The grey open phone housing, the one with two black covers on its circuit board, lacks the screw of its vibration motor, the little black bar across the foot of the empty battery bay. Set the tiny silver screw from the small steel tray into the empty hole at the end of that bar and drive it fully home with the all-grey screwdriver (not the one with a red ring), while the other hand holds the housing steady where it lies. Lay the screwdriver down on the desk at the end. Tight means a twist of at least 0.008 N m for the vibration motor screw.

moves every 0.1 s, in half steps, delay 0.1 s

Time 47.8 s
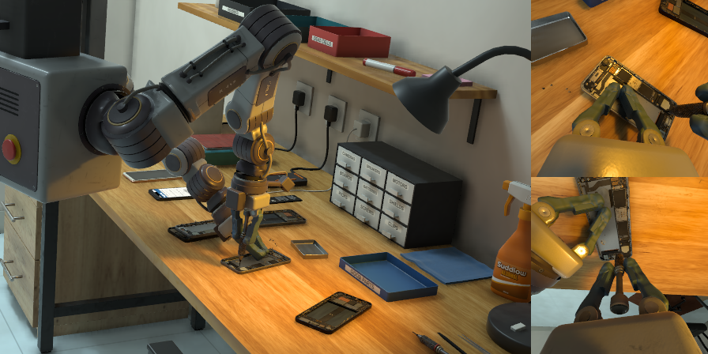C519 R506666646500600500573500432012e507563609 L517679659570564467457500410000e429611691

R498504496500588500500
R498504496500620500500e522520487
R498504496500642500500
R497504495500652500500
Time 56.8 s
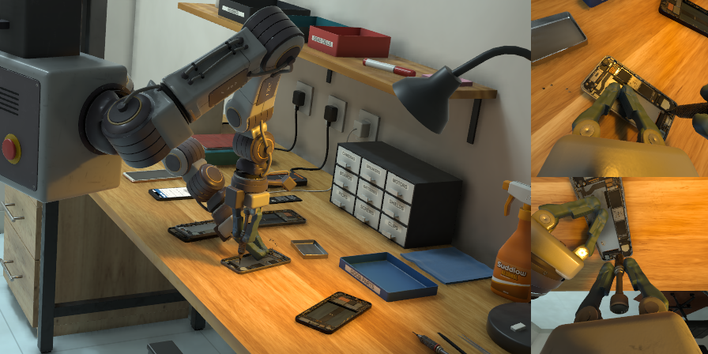C519 R505665646500600500589500454012e506562609 L517679659569564467457500410000e429611691

R496500502500344500500
R496500500499344498500
R495500498499344498500e475486517
R495500498500344500500
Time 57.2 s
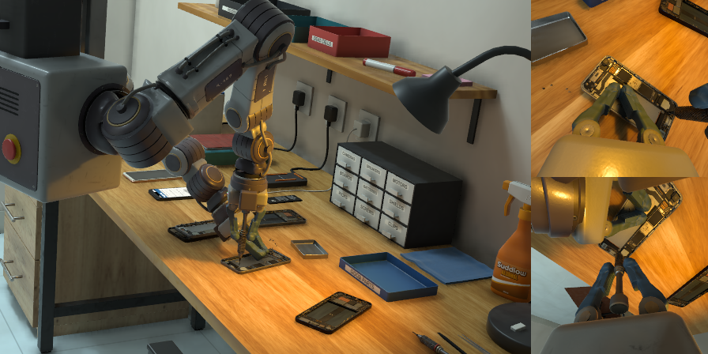C519 R505665646500600500596500529012e502560612 L517679659570564467457500410000e429611691

R497500499500344500500
R496500497500346500500
R496500497500346500500
R496500497500344500500
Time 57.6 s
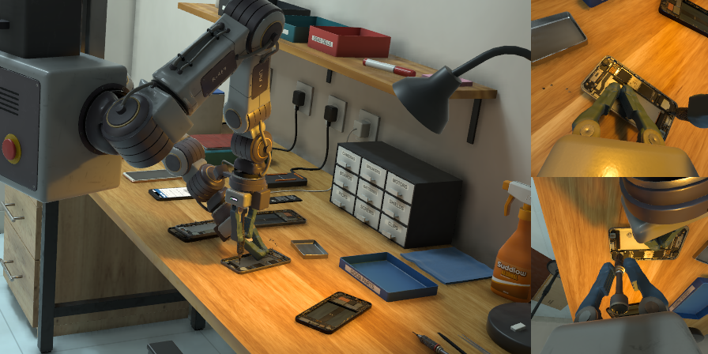C519 R504665646500600500529500596012e497558615 L517679659570564467457500410000e429611691

R498500496500344500500
R499500494500350500500e476494514
R500500496500380500500
R498500496500414500500
